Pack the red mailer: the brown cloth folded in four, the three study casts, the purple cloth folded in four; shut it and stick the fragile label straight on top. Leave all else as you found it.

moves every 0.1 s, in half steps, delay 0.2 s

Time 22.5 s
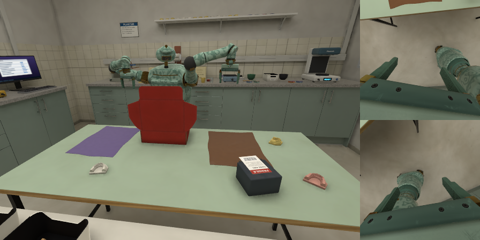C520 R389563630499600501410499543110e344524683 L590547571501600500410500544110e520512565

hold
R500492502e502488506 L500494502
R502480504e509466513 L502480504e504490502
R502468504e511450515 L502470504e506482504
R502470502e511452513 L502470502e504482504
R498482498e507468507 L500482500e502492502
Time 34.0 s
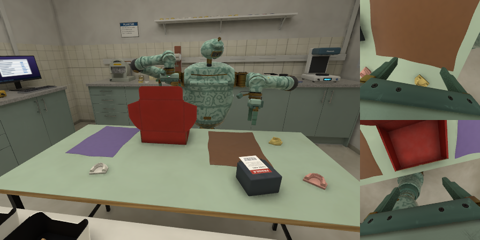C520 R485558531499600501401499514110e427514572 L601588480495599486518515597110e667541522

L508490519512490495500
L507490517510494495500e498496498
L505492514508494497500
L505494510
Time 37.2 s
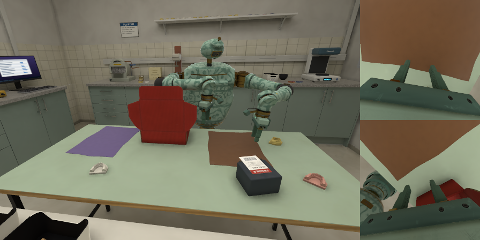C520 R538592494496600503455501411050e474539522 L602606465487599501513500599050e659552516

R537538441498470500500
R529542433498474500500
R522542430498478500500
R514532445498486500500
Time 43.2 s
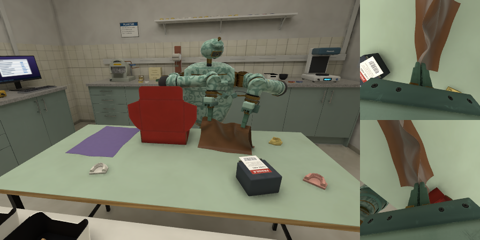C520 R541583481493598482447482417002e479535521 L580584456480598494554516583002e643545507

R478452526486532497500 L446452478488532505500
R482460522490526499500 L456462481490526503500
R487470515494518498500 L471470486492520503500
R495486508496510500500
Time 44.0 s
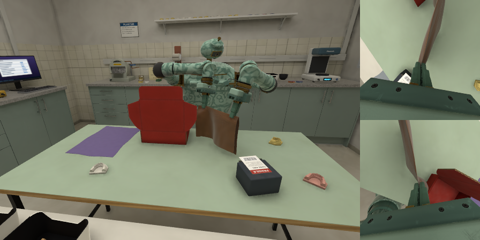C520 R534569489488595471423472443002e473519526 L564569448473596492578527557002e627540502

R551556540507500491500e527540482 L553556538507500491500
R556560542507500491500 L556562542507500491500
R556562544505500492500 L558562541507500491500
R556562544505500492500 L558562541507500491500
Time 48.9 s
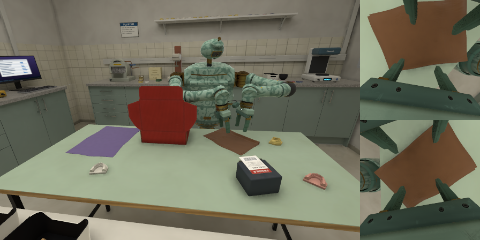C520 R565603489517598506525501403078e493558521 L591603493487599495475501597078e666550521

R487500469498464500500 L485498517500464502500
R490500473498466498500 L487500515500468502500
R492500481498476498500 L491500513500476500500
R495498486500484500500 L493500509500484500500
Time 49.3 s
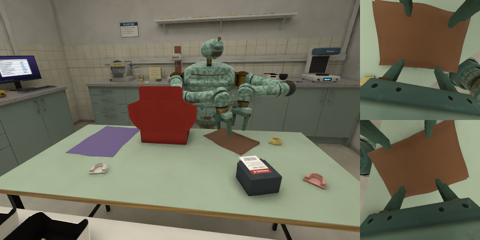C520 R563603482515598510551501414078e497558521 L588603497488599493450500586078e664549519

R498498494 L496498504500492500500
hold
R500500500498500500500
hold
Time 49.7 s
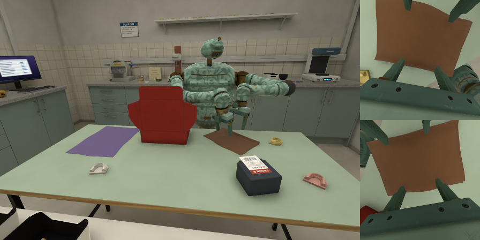C520 R562603479515598512559501419078e500558521 L587603498489599491441500581078e663548518

hold
R498512500 L498514500
R494530500500502500500 L496530498
R492548499 L494548496500502500500
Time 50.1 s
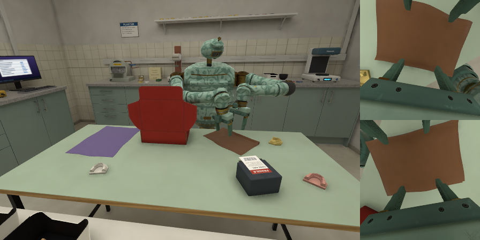C520 R562603479515598511559500420078e500558521 L587603498489599491441500581078e663548518

R492556497 L492556497
R494550498 L494550498
R498538500 L496536500
R498522500498502500500 L500522500
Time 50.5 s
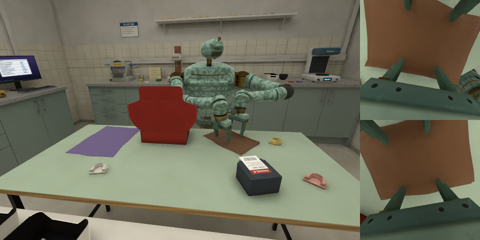C520 R560613479515598511559501419078e500563522 L586614497489599492442500581078e662554518

R500514502 L500514500
hold
hold
hold
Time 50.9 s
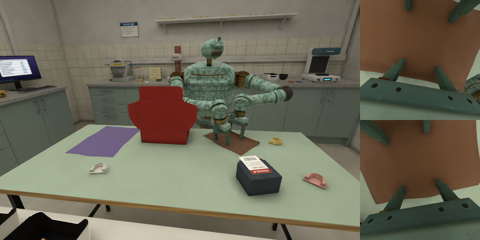C520 R560617479515598510558500419078e500566523 L585618497489599491442500581078e661557518

R500504502500500500491 L500504500500500500491
R502504502 L498504500
R502504502500500500491
L500504500500500500491
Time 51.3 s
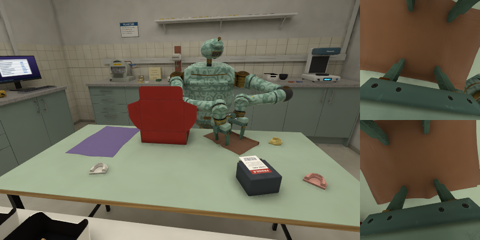C520 R560618479514598511558500419069e500566523 L585618497489599491442500581070e661557518

R500504500500500498491
L500504500500500500491
R500504500500500500491
L500504500500500500491
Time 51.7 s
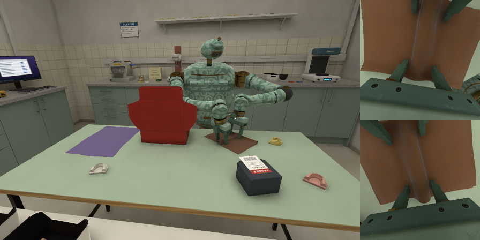C520 R560617479515598511558500419052e500566523 L585618497489599491442500581052e661557518

R502504500500500500491
L500504500500500500491
R500504500500500500491
L500504500500500500491
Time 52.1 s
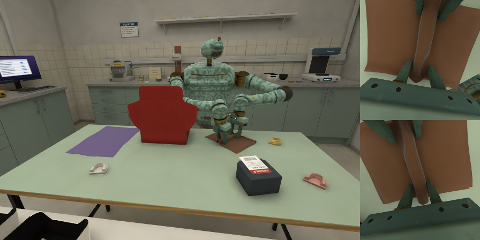C520 R560618479514598511558500419034e500566523 L585618497489599491442500581035e661557518

R500504500500500500491
L500504500500500500491
R500504500500500500492
L500504500500502500492
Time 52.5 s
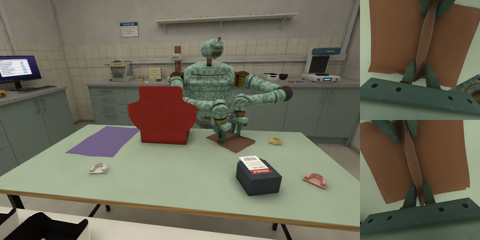C520 R561618479514598511558500419017e500566523 L585618497489599491442501581019e661557518

R500504500500500500496
L500504502502500500494
R500504500500500500497
L500504502500500500497
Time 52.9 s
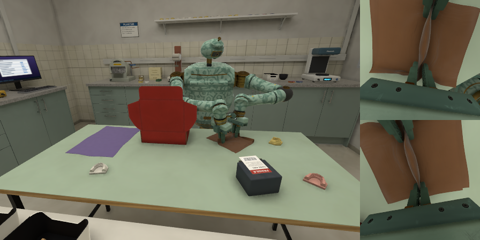C520 R561618479514598510559500419004e501566523 L585618496489599491442501582006e661557518

hold
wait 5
R498502500 L502502502
R498496500 L502496502
R498480500 L502482502
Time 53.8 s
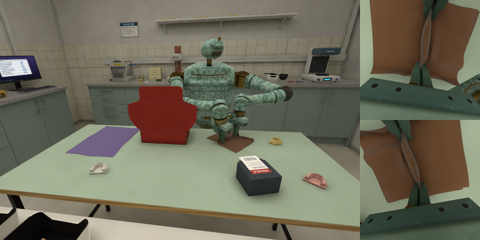C520 R561618479514598511559500419004e501566523 L585618497489599491442500582003e661557518

R498460500 L502462502
R498434500 L500434502
R498412502 L500412502
R498398502 L498400502
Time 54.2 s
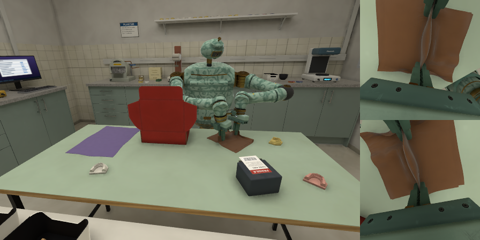C520 R560612479514598511558500419004e500564522 L585613497488599491442500582003e662555518

R496396504500502500500 L494398502500502500500
R481404510498506500500 L482406503498508500500
R461416515496512498500 L464418505494512502500
R438432523494520498500 L444434505490520505500
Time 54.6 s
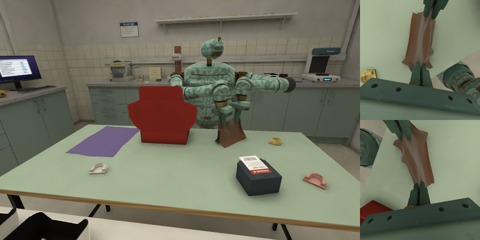C520 R560591479515598510557499418004e498553520 L584592497488599491443500582003e662543517

R420446531492524499500 L428446508486526505500
R411452535492526497500 L422452508485528507500
R409452538492528497500 L420452508485528509500
R409454538492530499500 L421452510487528509500
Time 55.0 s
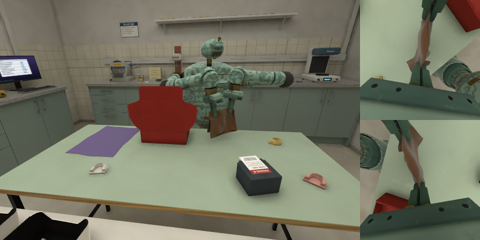C520 R546578484517599501545493411004e481544520 L572578498483598486456506590003e654534512

R409454536490528501500e405474544 L421454510485530507500
R406458534490528499500 L416458509485528507500
R402464530488526499500 L414464505485528507500
R398476524486526499500 L408472499482526505500
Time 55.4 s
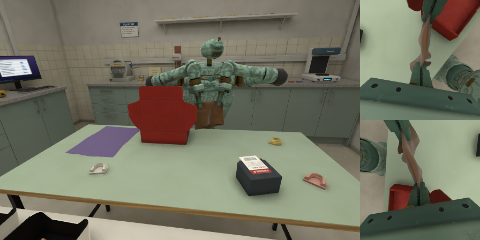C520 R526568492517598489525485404004e459539528 L555568499474595480476514596003e641530507

R395486519486524499500 L401486496482524503500
R391494511484522501500 L395494490480522502500e405514488
R390500509482522501500 L393500489480520502500
R390502509480522502500 L393502489480520502500
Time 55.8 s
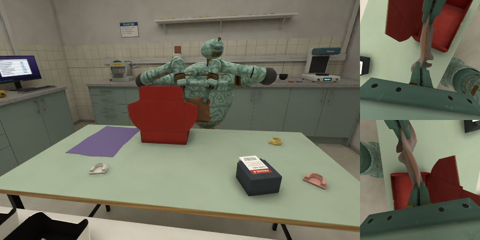C520 R505563496515596476507474404004e440537542 L534564498468591474494525597003e624528503

R392504509480520502500 L393504489480520502500
R400512500482518501500 L400512482480516502500
R409528491480514502500 L410528475478514504500
R424550476480510502500 L427550466478508504500
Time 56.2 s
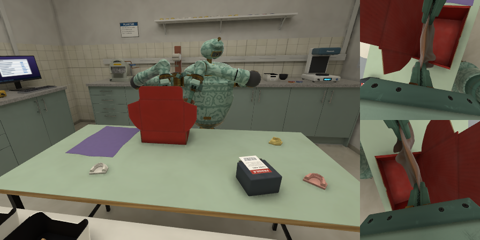C520 R484564498511592462494463407004e426541560 L514564496464588468506537593003e603531503

R439566467480504504500 L441568463478504504500
R453574470484502503500 L455578468484502503500
R464576483 L466580483494500502500
R481574510508500499500 L483576507508498499500
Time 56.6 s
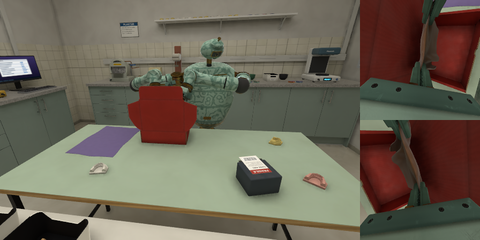C520 R466576492507585448489449415004e421548575 L496576489460581457512551585003e590540506

R495572533524500496500 L497572532522500498500
R506568548532500495500 L508570546532500495500
R508566553536500495500 L510568553536500495500
R509566557538500495500 L511566557538500495500
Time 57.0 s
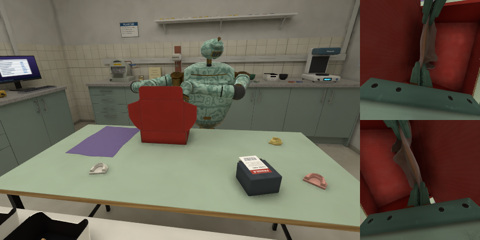C520 R463590494508588454488455412004e420552580 L492590490461584462512546588003e586550508

R509566557538500495500 L511566557538500493500
R509562555538500495500 L510562553538500493500
R508556552534500495500 L508554550534500495500
R505542540526500498500 L505540540526500498500
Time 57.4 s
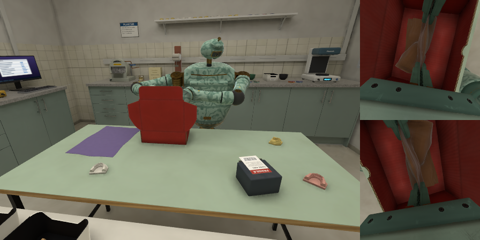C520 R464606508512598482487483402004e420554579 L494606503465593488513517598003e586559509

R504526526516500499500 L504526526516500499500
R503512514508500499500 L503512512
L502502504502502498500
hold
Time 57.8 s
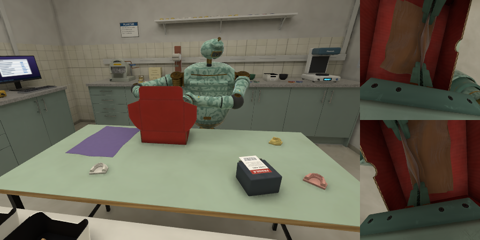C520 R465614515514599498486500401004e421557578 L495614511466594504513501599003e586565511

L500500502500500500500
hold
hold
R500500500500500500520 L500500500500500500521
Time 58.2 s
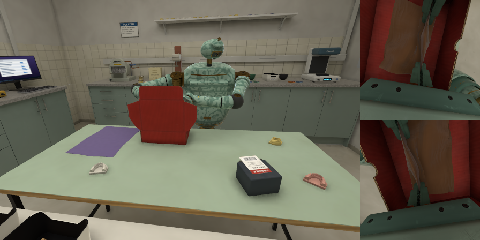C520 R466614515514599498486500401004e421557578 L495614511466594504514501599003e586565511

hold
hold
hold
R500496500 L502496500
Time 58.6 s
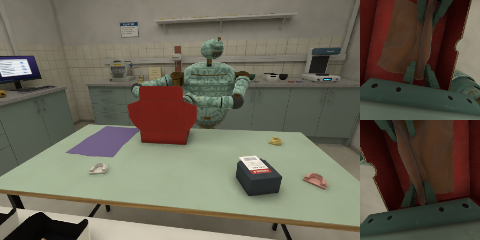C520 R465614515514599498486500401024e421557578 L495614511466594504514501599024e586565511

R500488500 L502488500
R500474502 L500474500
R500450502 L500450502
R502428502 L500428504
R502416502 L502416502
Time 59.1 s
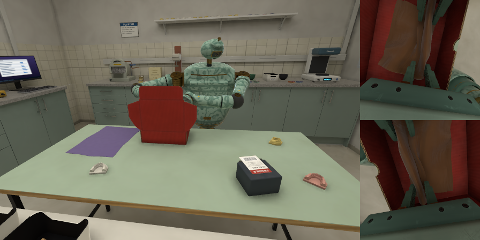C520 R465611515514599498486500401024e421556578 L495612511466594504514501599024e586564510

R500418500 L502416502
R500436500 L500436502
R500458500 L500458500
R502480500 L500480500
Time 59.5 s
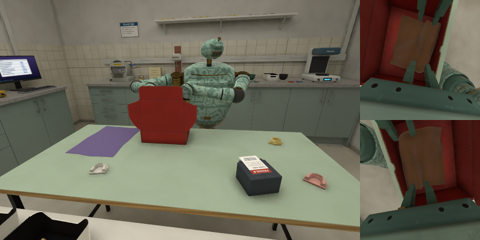C520 R465597515514599498486500401024e420550577 L495597511466594504514501599024e585554508

hold
hold
hold
R500498502
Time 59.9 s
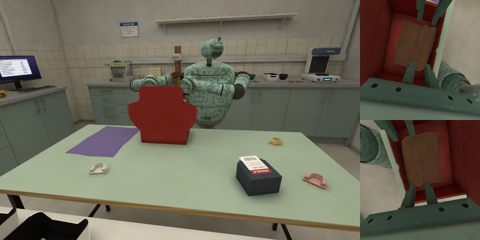C520 R466590515514599498486500401024e420549576 L495590511466594504514500599024e585550508

hold
B501506497
B504516493
B507527487
B509537482
B511547477
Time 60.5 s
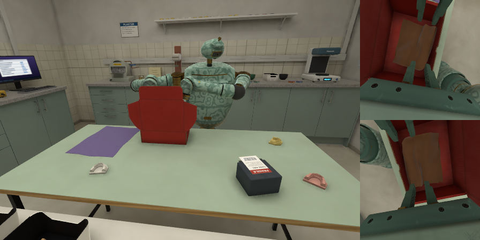C520 R467590515514599498485500401024e423548576 L496590511467594504515501599024e587550506

B513554474
B515560471
B517563470
B517565469
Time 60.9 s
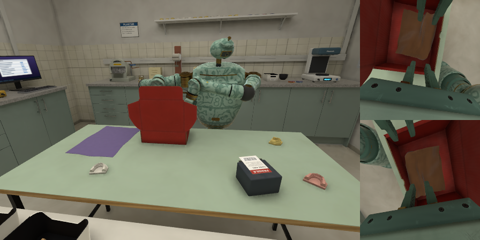C520 R479590513514599497479500402024e439548577 L508590507467594507521501598024e598550497

R500500500 B516564469
B515561470
B515557473
B513550476
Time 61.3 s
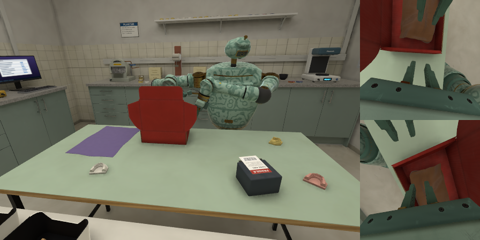C520 R494590510513599496471500404024e462548577 L523590501467594509529500596024e613550483

B510542480
B507532485
B505521490
B503510495
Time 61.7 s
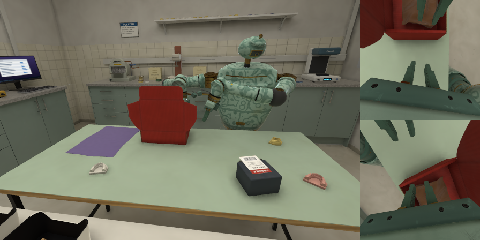C520 R510590505513599495463500407024e480548575 L538590494468594512537500593024e624550470

hold
hold
hold
hold
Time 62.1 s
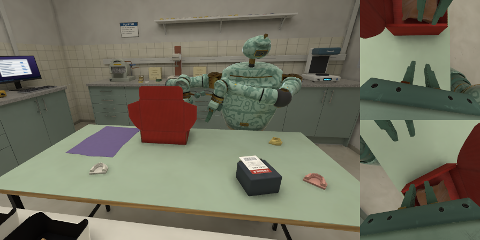C520 R514590504513599495462500408024e485548575 L541590492468594513539500592024e627550467

hold
hold
R500498502500500500540 L514498495500496498500
R504498500500500500540 L531498487500490496500
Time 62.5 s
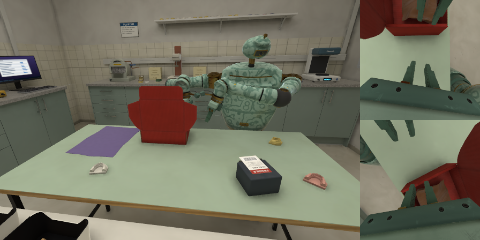C520 R513590504513599495462500408024e485548575 L541590493469594513538500592024e627550467

R518500501500502500540 L554496478498482494500
R536502499500502500538 L576494468497476492500
R564502499498504498500 L589494461499470490500
R588504497498508496500 L597494458499468488500
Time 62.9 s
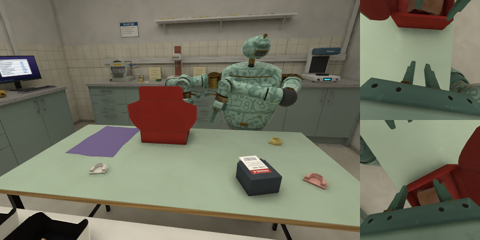C520 R515590504513599495461500408065e485549574 L547589490470595510532500595024e632548463

R604504494500510496500 L601494458499468486500
R609504489500510496500 L601494458499466486500
R611502483500510496500 L599494456501466488500
R611500479498510496500 L599492456501466488500e579474484
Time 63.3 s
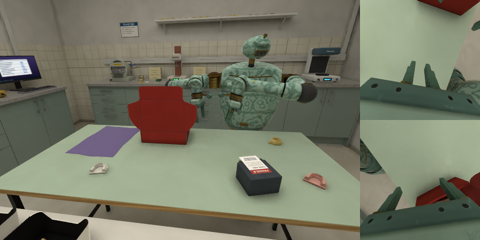C520 R534591503514599493455500410097e486550567 L570588480477597501506500600024e648542455

R611498477498508496500 L599492456501466488500
R611498477498508494500 L599494458503468486500
R611498477500510494500 L601494458503468486500
R610498475498510496500 L599494456503466488500
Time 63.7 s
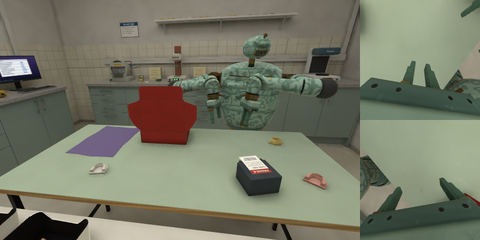C520 R558591498515598491449500414097e491551548 L590587471484599497481500598024e665536451

R610498475498510496500e566498404 L599494456503468490500
R610498475498510496500e575502410 L599492458503470490500
R608502475498510494500 L599492458503474490500
R608508475498510494500 L597492458505478492500
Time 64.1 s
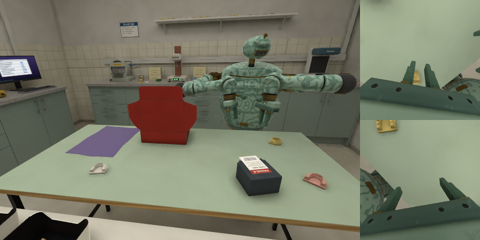C520 R581591493517598488443500418097e503550526 L611585462492600497459499591024e684531452

R608516475498510496500 L591494461503480492500
R606520475498508496500e592512444 L583494463504482494500
R604522475498508496500e594520452 L564496473502488494500
R604524475498508496500e597522460 L541496483500492496500
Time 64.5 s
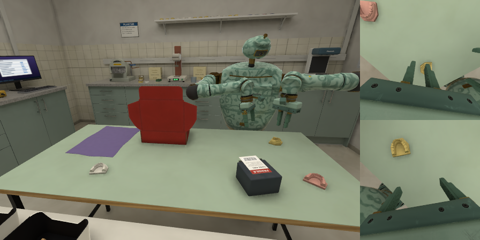C520 R601593488518597486438500422097e522549510 L629584455497600499446499584024e702530456

R600524476e596520468 L519498492
R593522478498504498500e589518479
R569518482
R543512488498502498500
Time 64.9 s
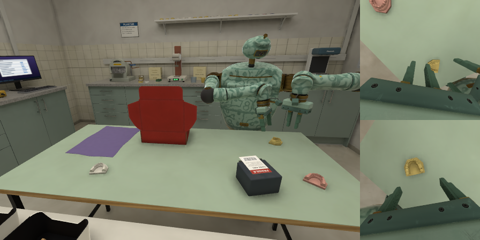C520 R626599483518597484434500425097e542553501 L639584450500600500440500580024e710531460

R520506494
R506500498
hold
hold
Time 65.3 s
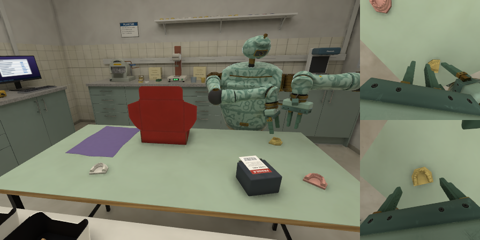C520 R634602481519597483433500426097e553555499 L639584450500600500440500580024e710531460

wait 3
R500500500
hold
hold
R500500502
hold
R500508500
R500522498500498500500
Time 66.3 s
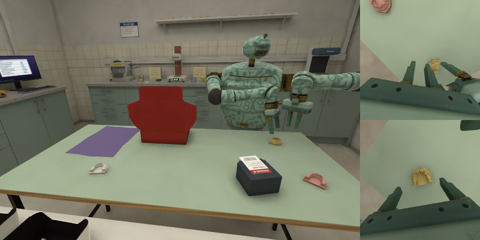C520 R634602480519597483433500426097e553555499 L639584450500600500440500580024e710531460

R502540494
R503556490
R507558491500498500500
R509548493
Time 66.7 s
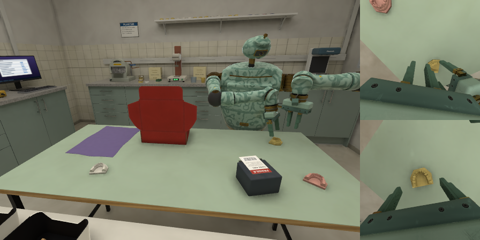C520 R634606480519597483433500425097e553558500 L639584450500600500440500580024e710531460

R508536495
R504522498
R502510498
hold
